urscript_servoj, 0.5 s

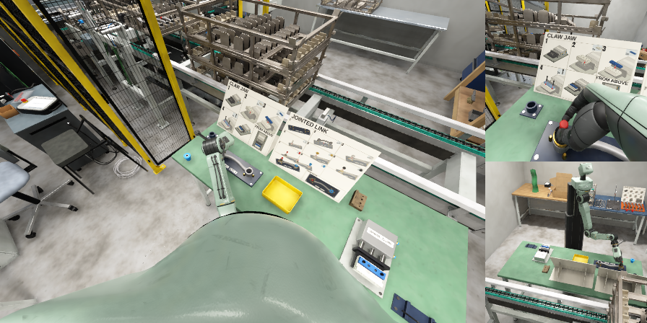R joints -24 16 99 -19 -73 66, 688 230 960, 27 40 -88, 83 -56 0, 5, tips 19 39 148, 21 73 150, 8 54 76, -13 52 67. Torso joints 704. Base. Camera 101 10 1674, 57 8 -82, 14 -99 0
servoj([-0.4177, 0.2842, 1.7298, -0.3247, -1.2811, 1.1558])
rq_move(244)
set_thumb([0.019, 0.039, 0.148])
set_index([0.021, 0.073, 0.150])
set_middle([0.008, 0.054, 0.076])
set_ring([-0.013, 0.052, 0.067])
set_torso([0.704])
set_base([0.000, 0.000, 0.0000])

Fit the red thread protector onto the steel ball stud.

rq_move(232)
set_thumb([0.021, 0.035, 0.148])
set_index([0.021, 0.077, 0.150])
set_base([0.000, 0.000, -0.0002])
